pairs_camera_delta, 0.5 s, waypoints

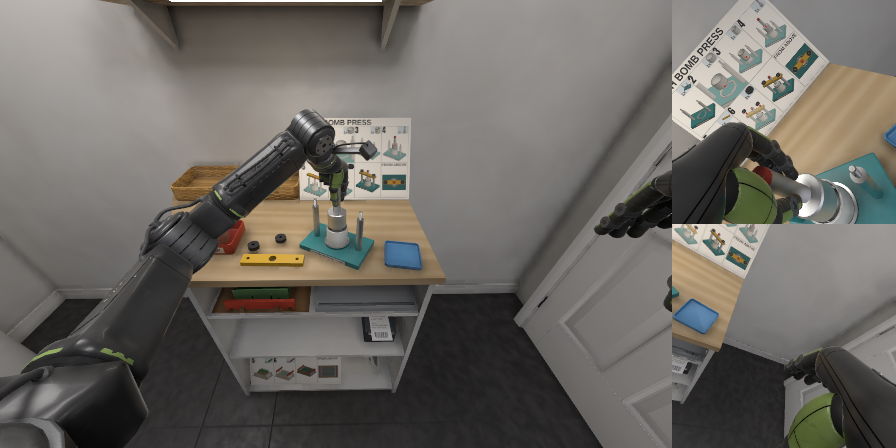R 333 38 268, 0 80 60, 30 -57 76, 96, tips 15 -12 123, 21 106 124, 4 106 125, -13 107 122, -28 104 102. L 3 -66 634, 0 79 61, -30 58 -76, 12, tips 16 -31 124, 24 -58 125, 6 -59 126, -10 -43 56, -22 -42 51. Camera 494, 0 -80 -60

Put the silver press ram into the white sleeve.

R: position x=+0 y=+0 z=+0 | L: position x=+0 y=+12 z=+9 rotation rx=+0.2 ry=+0.0 rz=+0.0 grip=-12 thumb thumb_x=+1 thumb_y=-15 thumb_z=-5 index index_x=-1 index_y=+6 index_z=-2 middle middle_x=+0 middle_y=+8 middle_z=-4 ring ring_x=+0 ring_y=+0 ring_z=+0 little little_x=+0 little_y=+0 little_z=+0
